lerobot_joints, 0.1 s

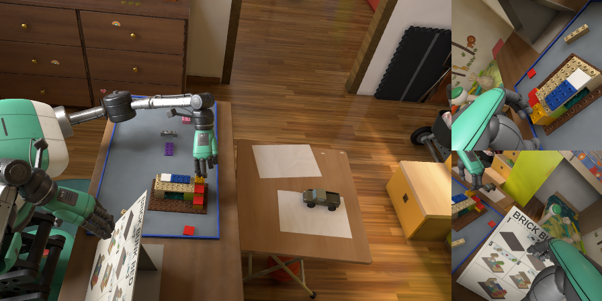R joints 159 62 -68 119 -75 112 -120, 422 -206 1033, 0 0 -100, 100 0 0, 96, tips 15 -12 123, 21 106 124, 4 106 125, -13 107 122, -28 104 102. L joints 124 27 -65 56 104 -92 -63, 706 129 881, 19 6 -98, 4 100 6, 40, tips 15 -19 124, 25 -75 126, 7 -73 125, -10 -40 66, -22 -40 59. Torso joints 27. Base. Camera 649 -717 1821, 10 70 -71, 99 -3 11
{"right_j1.pos": 159.2, "right_j2.pos": 62.3, "right_j3.pos": -67.5, "right_j4.pos": 118.7, "right_j5.pos": -74.9, "right_j6.pos": 111.8, "right_j7.pos": -120.4, "right_grip.pos": 100, "right_thumb_x.pos": 14.9, "right_thumb_y.pos": -12.0, "right_thumb_z.pos": 123.1, "right_index_x.pos": 21.1, "right_index_y.pos": 105.6, "right_index_z.pos": 124.2, "right_middle_x.pos": 3.9, "right_middle_y.pos": 106.3, "right_middle_z.pos": 125.3, "right_ring_x.pos": -12.5, "right_ring_y.pos": 106.7, "right_ring_z.pos": 121.6, "right_little_x.pos": -28.1, "right_little_y.pos": 104.4, "right_little_z.pos": 102.2, "left_j1.pos": 123.7, "left_j2.pos": 27.4, "left_j3.pos": -64.7, "left_j4.pos": 56.2, "left_j5.pos": 104.0, "left_j6.pos": -91.7, "left_j7.pos": -62.5, "left_grip.pos": 41, "left_thumb_x.pos": 15.1, "left_thumb_y.pos": -19.3, "left_thumb_z.pos": 124.5, "left_index_x.pos": 24.5, "left_index_y.pos": -74.7, "left_index_z.pos": 125.9, "left_middle_x.pos": 6.5, "left_middle_y.pos": -73.5, "left_middle_z.pos": 125.3, "left_ring_x.pos": -9.8, "left_ring_y.pos": -40.2, "left_ring_z.pos": 65.7, "left_little_x.pos": -21.5, "left_little_y.pos": -39.5, "left_little_z.pos": 59.1, "t1.pos": 26.6, "forward.pos": 0.0, "left.pos": 0.0, "turn_left.pos": 0.0}

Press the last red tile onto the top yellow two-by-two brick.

{"right_j1.pos": 159.2, "right_j2.pos": 62.4, "right_j3.pos": -67.5, "right_j4.pos": 118.8, "right_j5.pos": -74.9, "right_j6.pos": 111.7, "right_j7.pos": -120.4, "right_grip.pos": 100, "right_thumb_x.pos": 14.9, "right_thumb_y.pos": -12.0, "right_thumb_z.pos": 123.1, "right_index_x.pos": 21.1, "right_index_y.pos": 105.6, "right_index_z.pos": 124.3, "right_middle_x.pos": 3.9, "right_middle_y.pos": 106.3, "right_middle_z.pos": 125.3, "right_ring_x.pos": -12.6, "right_ring_y.pos": 106.7, "right_ring_z.pos": 121.6, "right_little_x.pos": -28.1, "right_little_y.pos": 104.3, "right_little_z.pos": 102.2, "left_j1.pos": 123.6, "left_j2.pos": 27.4, "left_j3.pos": -64.8, "left_j4.pos": 56.2, "left_j5.pos": 104.0, "left_j6.pos": -91.6, "left_j7.pos": -62.5, "left_grip.pos": 41, "left_thumb_x.pos": 15.3, "left_thumb_y.pos": -19.3, "left_thumb_z.pos": 124.5, "left_index_x.pos": 23.9, "left_index_y.pos": -74.0, "left_index_z.pos": 125.5, "left_middle_x.pos": 6.5, "left_middle_y.pos": -73.4, "left_middle_z.pos": 125.3, "left_ring_x.pos": -9.8, "left_ring_y.pos": -40.1, "left_ring_z.pos": 65.6, "left_little_x.pos": -21.3, "left_little_y.pos": -39.5, "left_little_z.pos": 58.8, "t1.pos": 26.6, "forward.pos": 0.2, "left.pos": 0.0, "turn_left.pos": 0.0}
